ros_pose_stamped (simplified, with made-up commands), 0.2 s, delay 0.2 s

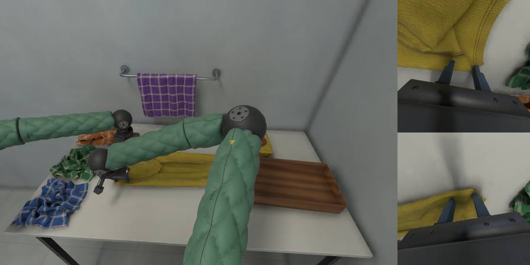R 671 71 21, 34 0 -94, 0 100 0, 41. L 831 80 19, 0 0 -100, 0 100 0, 42. Base. Camera 147 -282 745, 77 3 -64, 5 -100 2
right_pose: {position: {x: 0.6710, y: 0.0709, z: 0.0207}, orientation: {x: 0.000, y: 0.985, z: -0.002, w: 0.172}}
right_gripper: {position: 0.0415}
left_pose: {position: {x: 0.8311, y: 0.0796, z: 0.0188}, orientation: {x: 0.001, y: -1.000, z: 0.001, w: 0.002}}
left_gripper: {position: 0.0423}
base: {forward: 0.0000, left: 0.0000, turn_left: 0.000}

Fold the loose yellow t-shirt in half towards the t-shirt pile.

right_pose: {position: {x: 0.6711, y: 0.0703, z: 0.0154}, orientation: {x: 0.000, y: 0.985, z: -0.002, w: 0.172}}
left_pose: {position: {x: 0.8309, y: 0.0799, z: 0.0129}, orientation: {x: 0.001, y: -1.000, z: 0.001, w: 0.002}}
base: {forward: 0.0000, left: 0.0001, turn_left: 0.000}
